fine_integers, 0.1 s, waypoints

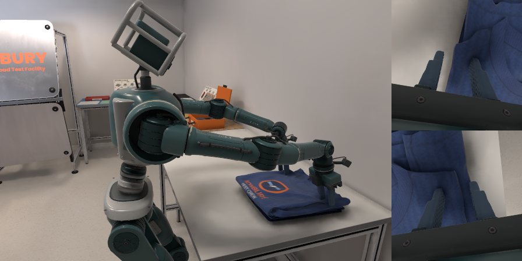R 672 -173 63, 22 -4 -97, 7 -100 6, 38. L 645 91 63, 22 2 -98, 7 -100 -1, 38. Base. Camera 30 -895 581, 18 94 -28, 98 -19 -1
67227,-17317,6344,30676,1166,3366,3773,64491,9053,6292,-31051,-1129,-3442,3826,0,0,0

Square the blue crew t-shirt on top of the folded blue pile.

67224,-17055,6234,30694,1130,3463,3181,64549,8742,6291,-30692,-1170,-3480,3235,-15,-59,-6
